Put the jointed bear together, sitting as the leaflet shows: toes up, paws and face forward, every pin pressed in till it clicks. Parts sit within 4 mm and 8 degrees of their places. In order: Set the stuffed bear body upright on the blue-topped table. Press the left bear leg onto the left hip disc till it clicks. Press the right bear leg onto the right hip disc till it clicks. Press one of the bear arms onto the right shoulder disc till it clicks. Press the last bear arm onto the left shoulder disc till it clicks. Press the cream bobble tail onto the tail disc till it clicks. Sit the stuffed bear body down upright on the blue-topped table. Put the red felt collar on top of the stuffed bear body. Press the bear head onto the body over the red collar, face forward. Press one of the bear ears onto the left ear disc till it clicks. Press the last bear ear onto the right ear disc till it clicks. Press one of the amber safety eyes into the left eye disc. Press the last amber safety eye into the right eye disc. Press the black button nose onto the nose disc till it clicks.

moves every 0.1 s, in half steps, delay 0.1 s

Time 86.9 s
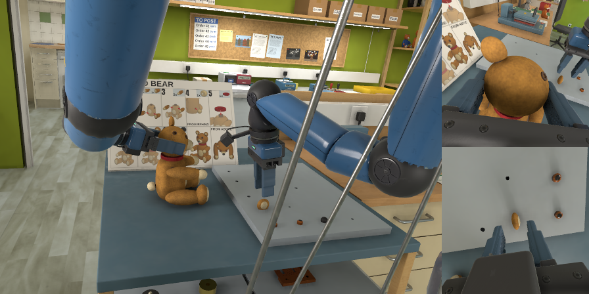C517 R533587442512599504528500404036e574542377 L476567458582529548551500414081e463523363

R504542500
R507550501
R505542502501498502464
R504524498
hold
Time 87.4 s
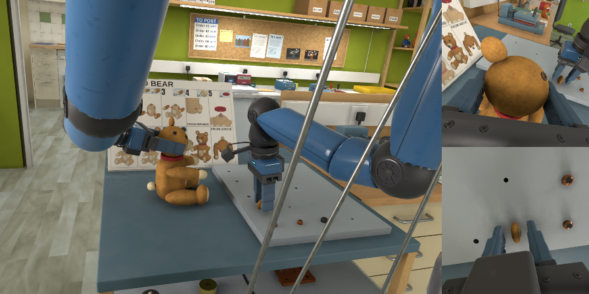C517 R534598442511599503529500404036e576542376 L476567458582530548551500414081e463523363

R500500500500500500500
hold
hold
R501496497
R499476498500498500500
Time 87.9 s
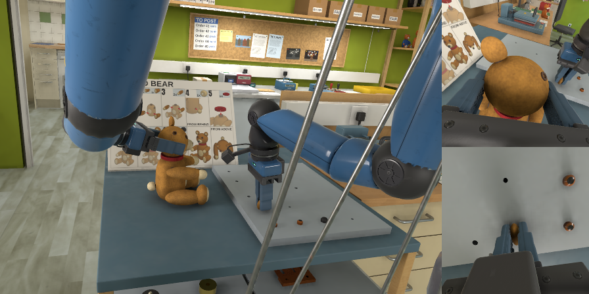C517 R534598442511599503529500404013e576542376 L476567458582530548551500414081e463523363

R493458499502494499500
R471454502508476498500
R450458504516458496500
R437460504520448496500
R432460504520444496500
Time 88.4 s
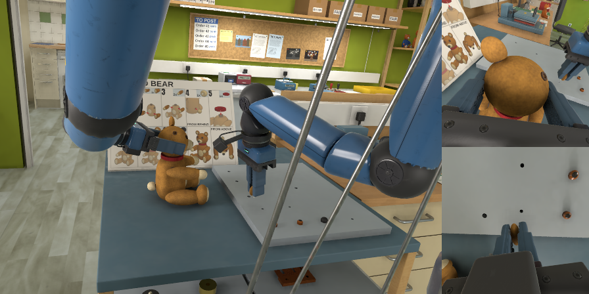C517 R527588442512598514550507414013e574542376 L477567458582530548551500414081e463523363

R432458504521444493500
R434456503523446492500
R431450502523446492500
R429446503524446490500
R429442503526446489500
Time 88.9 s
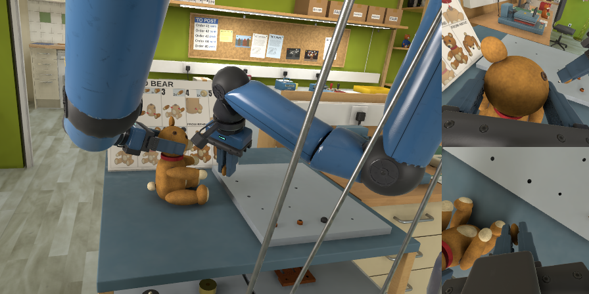C517 R507575443504592539587516454013e570542376 L477567458582530548551500414081e463523363

R428438502526446489500
R428432502525448487500
R428430502527450486500
R431430502527452486500
R436434502525458487500
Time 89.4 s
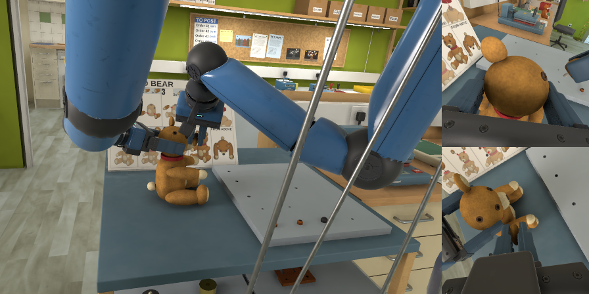C517 R488557444490580560599509505013e562540377 L476567458582529549551500414081e463523363

R450460508520470492500
R467488515513480495500
R486500512505490497500
R496500505
hold
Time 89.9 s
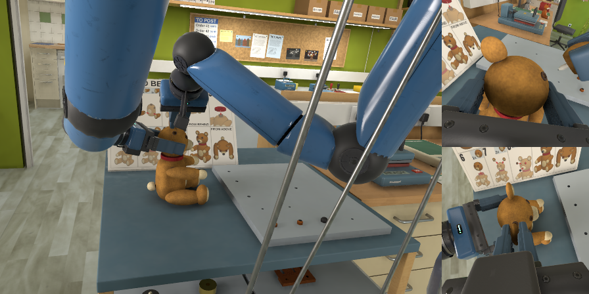C517 R478550446482572566596500526013e556539379 L476567458582530548551500414081e463523363

hold
R499512507501500502500
R497524515503498501500
R497526515
R498520513
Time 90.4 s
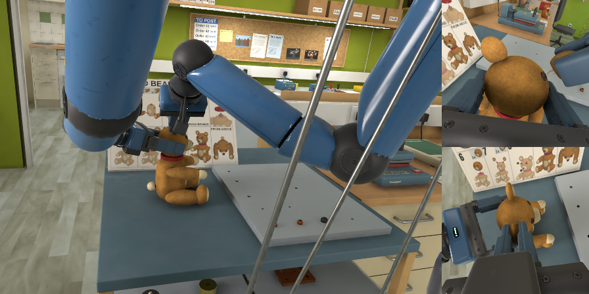C517 R477554449481572567596500527013e557539379 L476567458582530548551500414081e463523363

R498518513 L501498497
R498516513
R498516510
L503498496
hold
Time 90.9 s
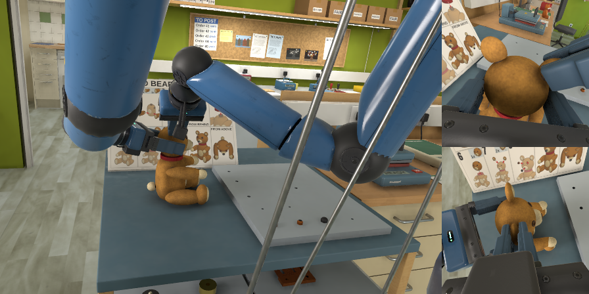C517 R476556450480571567596501528013e557539379 L476567458582530549551500414081e463523363

hold
R502508504
R502500499500500500515 L504498498
R502500499 L502498499
hold
hold
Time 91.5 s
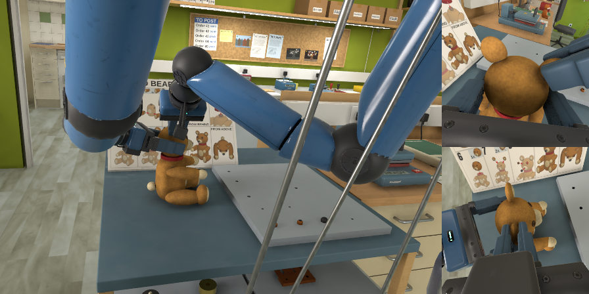C517 R477556450480571567596501527015e557539379 L476567458582530549551500414081e463523362

hold
hold
R501496497
R505482484
R513470468498504501504
R536478461488516507500
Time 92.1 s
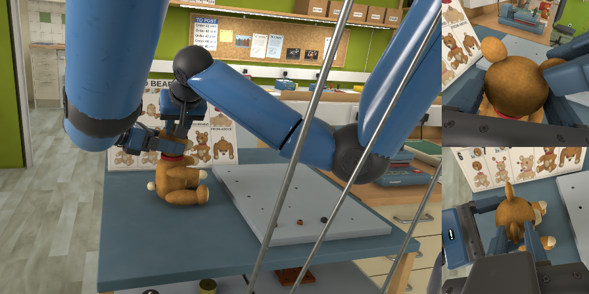C517 R477554449480571567596501528028e558539379 L476567458582529548551500414081e463523363

R559496458477528512500
R573516464471538513500
R581532469467544515500
R582542471467548515500
R582544471468548512500
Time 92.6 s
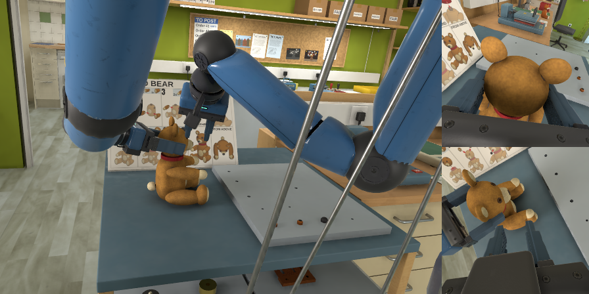C517 R493555439489583555599514499032e565541376 L477567458582529549551500414081e463523363

R580546471468548512500
R577550471468550512500
R577554471470550511500
R577554471471550509500
R576558469472550506500
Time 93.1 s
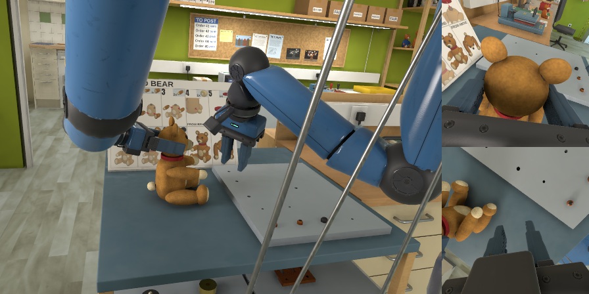C517 R515569431498595530584518450032e577543371 L477567458582529549551500414081e463523363

R575560470472550506500
R569556473474548507500
R559550475478540505500
R543538482483528502500
R527526488489520501500
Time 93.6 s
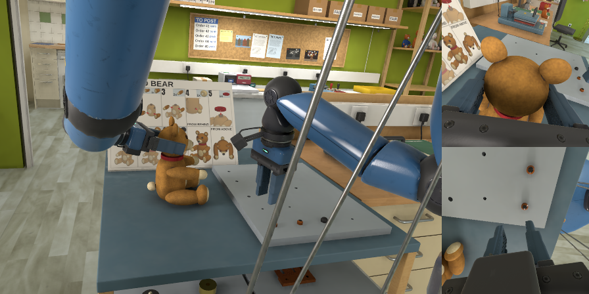C517 R535586423500600504550503414032e587542361 L477567458582530549551500414081e463523363

R513512495
hold
hold
R500522500
R500544500
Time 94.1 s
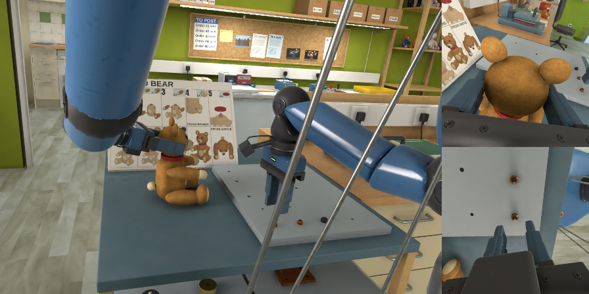C517 R538588422500600501545501410032e588542360 L477567458582529549551500414081e463523363

R500550500499500498500
R499542498500500500468
R499524498
hold
R500500500
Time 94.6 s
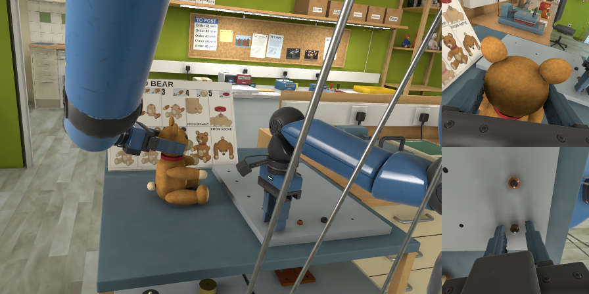C517 R537599422500600500545500411025e588542360 L477567458582529548551500414081e463523363

hold
hold
R500496500
R498478501
R494460505497496504500
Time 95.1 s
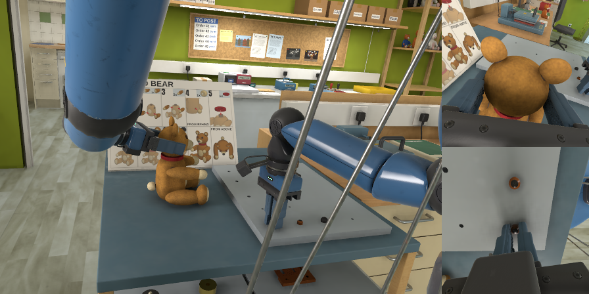C517 R537598422500600500545500411012e588542360 L477567458582529549551500414081e463523363

R471458527493488517500
R447464550489480531500
R431466566486474541500
R422462575484470547500
R420454576485468549500
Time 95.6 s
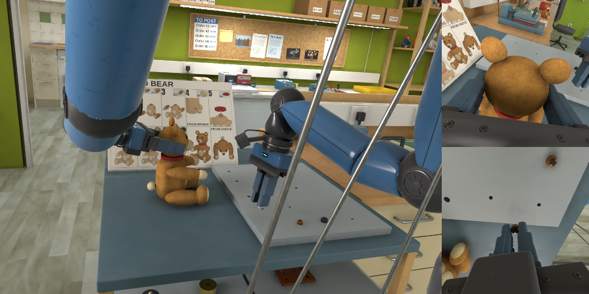C517 R527589431480598491556504418012e580543369 L477567458582530549551500414081e463523363

R422448575485470549500
R423442572483470550500
R425434571483470550500
R427430572485470549500
R431428570486470546500
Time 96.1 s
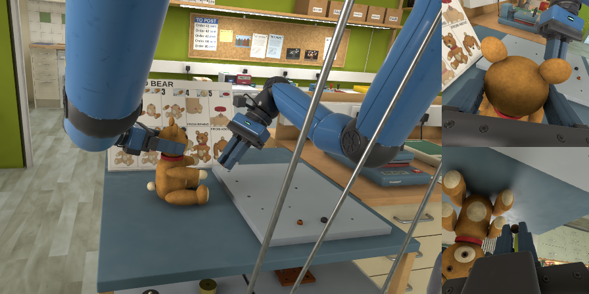C517 R503572454443573462573525437012e566533406 L477567458582530548551500414081e463523363

R439432559487474541500
R447440550489478535500
R455458530492484527500
R460478510495490516500
R473494496497496508500
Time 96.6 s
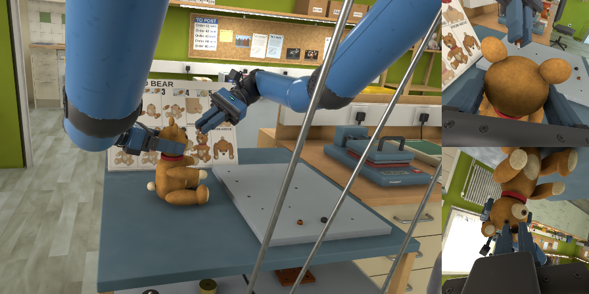C517 R488557467433547442574544449012e556515429 L476567458582530548551500414081e463523363

R489498497
hold
hold
hold
hold
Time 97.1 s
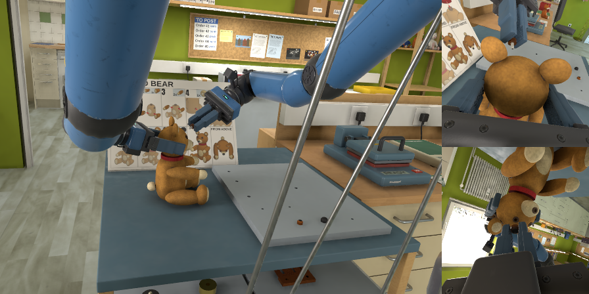C517 R485556467432545442574546450012e556514429 L477567458582530548551500414081e463523363

R493506490
R484512483498500501500
R484512483
R486508487
R487508489
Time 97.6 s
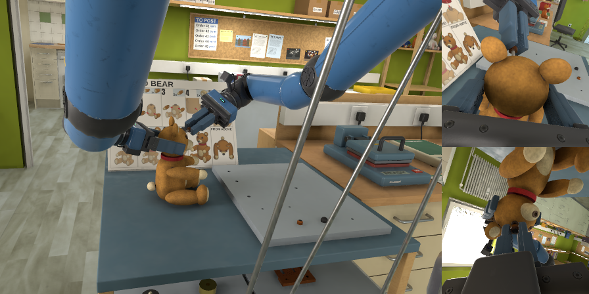C517 R483558465432544441573545449012e555515428 L477567458582529549551500414081e463523363

R487508489 L503500501
R490508489 L504500503
R488510486 L507498505
R488510486
R488510486 L510498506
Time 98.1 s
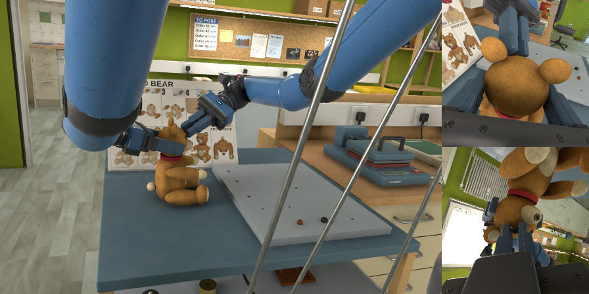C517 R481559463432544442573546449012e554516427 L476567458582529549551500414081e463523363

hold
hold
R485512485
R484514482
hold
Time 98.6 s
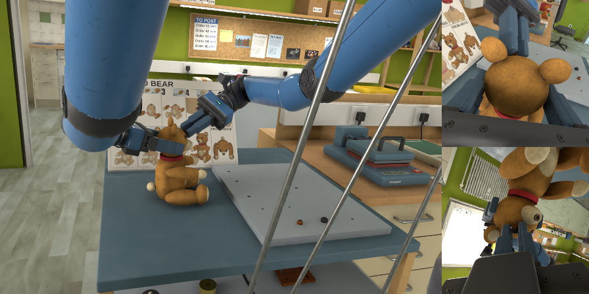C517 R481559463432544442573546449012e554516427 L476567458582529549551500414081e463523363

hold
R496508493 L509500504
R504502500499498498512 L506500503
R505500502 L504500503
R502500499500500500500
hold
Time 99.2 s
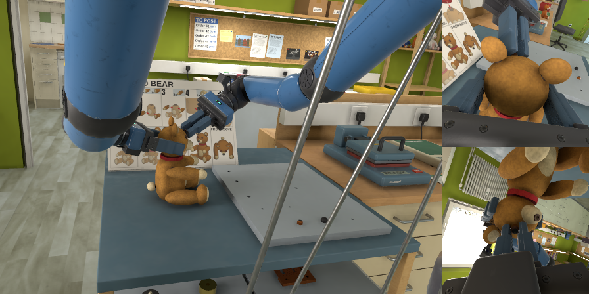C517 R481560463432544441574545450019e554516427 L476567458582529549551500414081e463523363

R504498503
R519492510501502497500
R538492516502504495508
R552512500504508486500
R560532477508514476500
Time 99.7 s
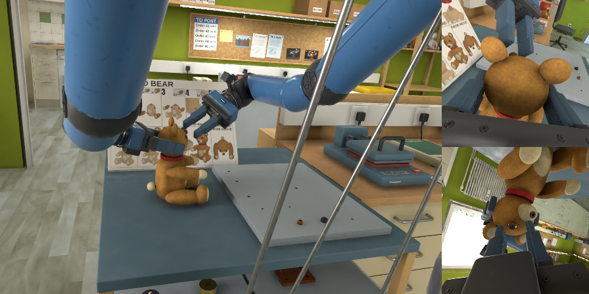C517 R485559465432546443574544449032e556517426 L476567458582529548551500414081e463523363

R570546461510520468500
R580554451512524462500
R590558443514528459500
R595556441515530456500
R598552442514530454500
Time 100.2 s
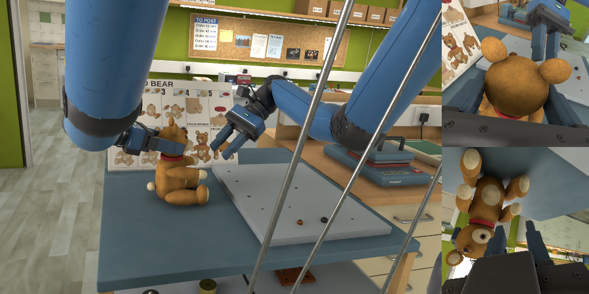C517 R506571454441571462573527437032e568535402 L476567458582530548551500414081e463523363

R602548440516530453500
R605544438515530451500
R607538437515530451500
R603532439515528451500
R595524443513526457500
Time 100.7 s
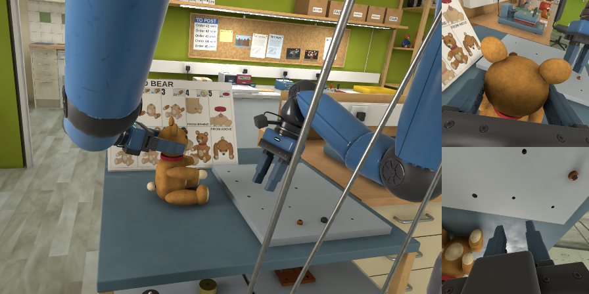C517 R534584437471595488559507420032e580543371 L476567458582530548551500414081e463523363

R576514455511522465500
R554508469509514475500
R532506483505508484500
R512504493
hold
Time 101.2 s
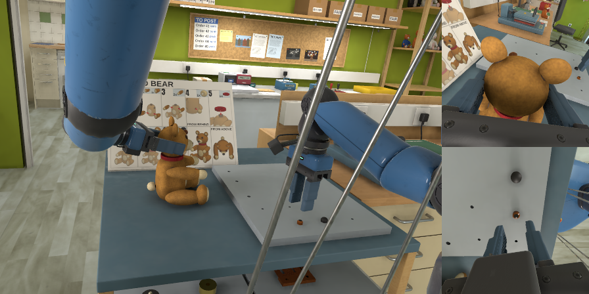C517 R553588427499600500545501411032e587542355 L476567458582530549551500414081e463523363

hold
hold
R500522500
R500544500
R500550500
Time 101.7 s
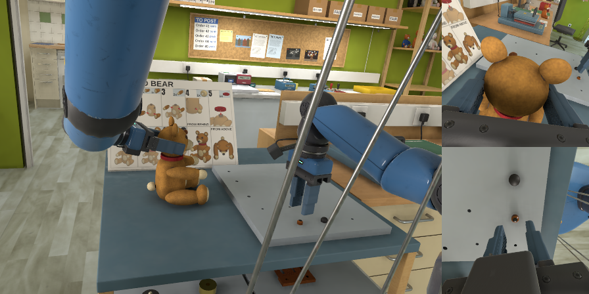C517 R553593426500600500545500410032e588542355 L476567458582529549551500414081e463523363

R500542500500500500468
R500526500
hold
hold
hold
hold
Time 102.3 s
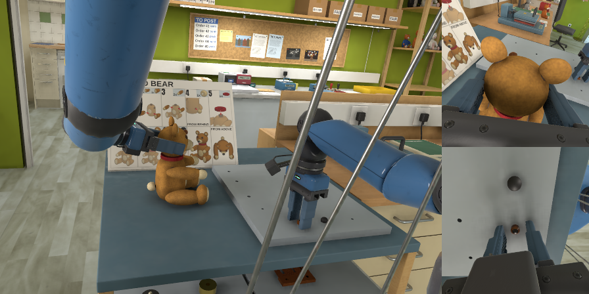C517 R553599426500600500545500410032e588542354 L476567458582529549551500414081e463523363

hold
hold
hold
hold
R500496500
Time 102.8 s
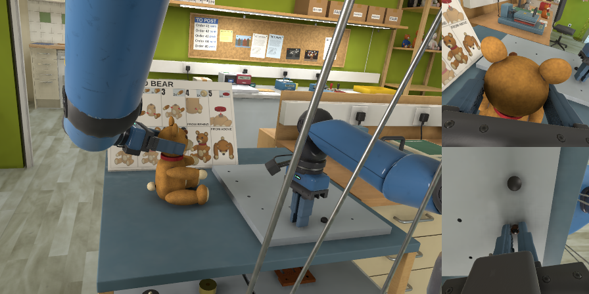C517 R553599426500600500545500410012e588542354 L476567458582529549551500414081e463523363

R498476501
R488456504500502504500
R457446516500508521500
R424442531498514539500
R402438541496518552500
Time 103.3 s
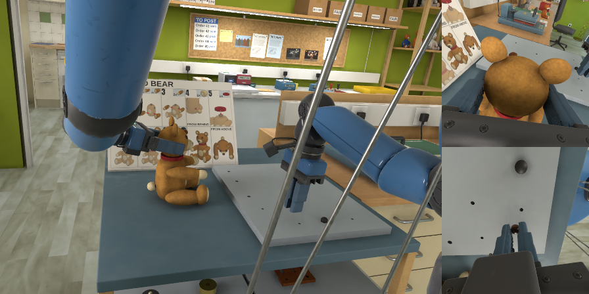C517 R546589429489599500540505409012e587542356 L476567458582529549551500414081e463523363

R389434547497520558500
R386432549498522560500
R386430549496522561500
R387428551497522563500
R389428552497522563500
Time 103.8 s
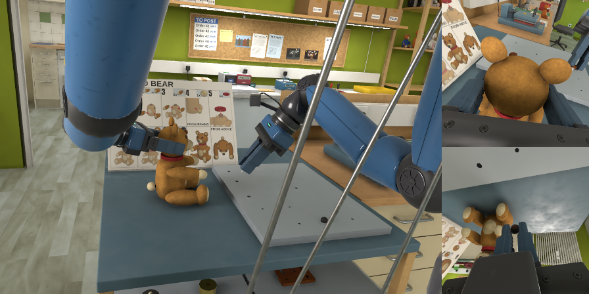C517 R516571442439579504516517403012e582543367 L476567458582529549551500414081e463523363

R396432548497520558500
R405438543498520553500
R424462531499514537500
R445488520500508521500
R470500511500504509500
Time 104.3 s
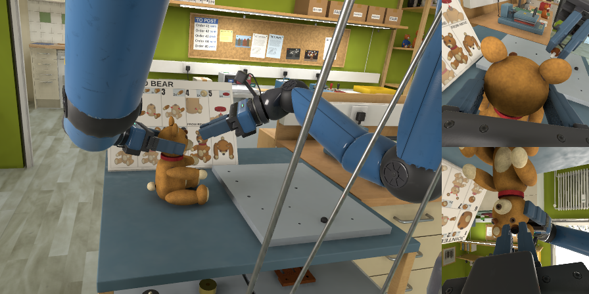C517 R491556453412546514493516402012e578543374 L476567458582529549551500414081e463523363

hold
hold
hold
hold
R490508503
R480514504500502500500
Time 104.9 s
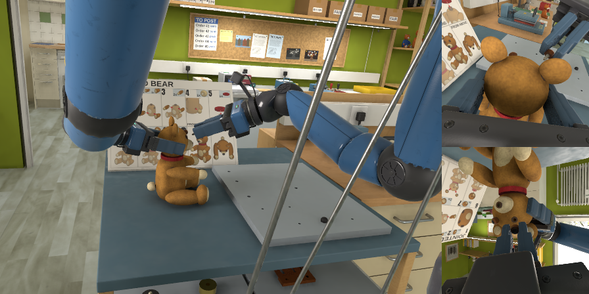C517 R488557453412544515491516402012e578543375 L476567458582529549551500414081e463523363

R478512505
R481508503
R484508504 L502500499
R486508503 L504500500
R483508502 L508498498
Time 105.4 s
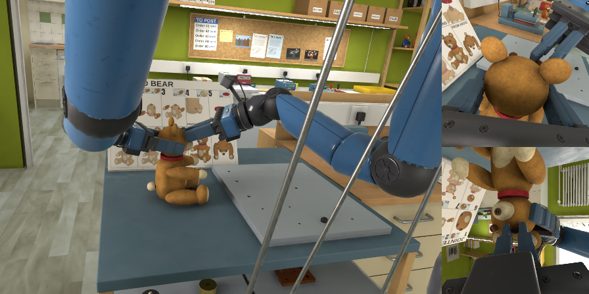C517 R483559455412544516491516402012e576542377 L476567458582529549551500414081e463523363

R479510502 L512498498
hold
R481512503
hold
hold
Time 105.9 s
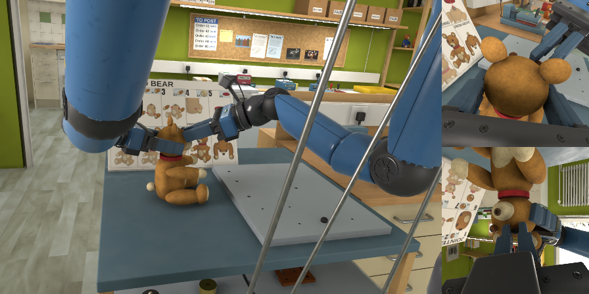C517 R482559455412544516491516402012e575542378 L476567458581529550553500415081e463523362

R496506500 L511500499
R504502498500500500512 L508500498
R502500499 L504498500
R502500499
L502498499
hold
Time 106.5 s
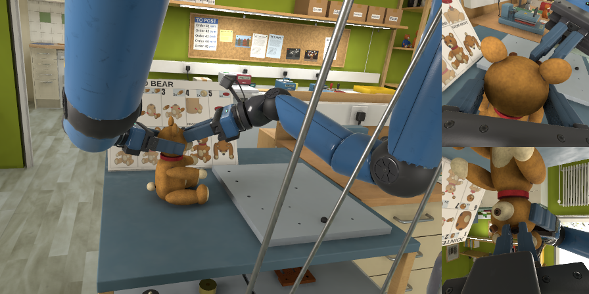C517 R483560455412544516490516402012e576542377 L476567458582530549551500414081e463523362

hold
R504496498
R520490496
R545490490502498495512
R573506480501494481500
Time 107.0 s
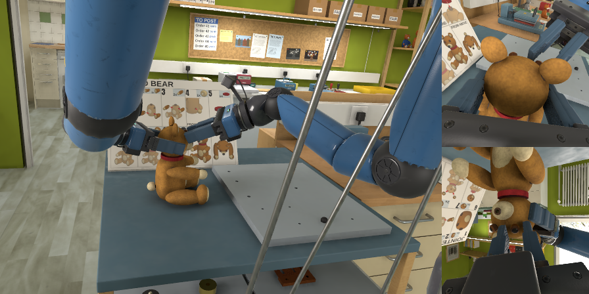C517 R485559454412544516490516402024e577542376 L476567458582529548551500414081e463523363

R594526473501488468500
R610540469503484458500
R617548465502482452500
R621552463502482449500
R624550464502482449500
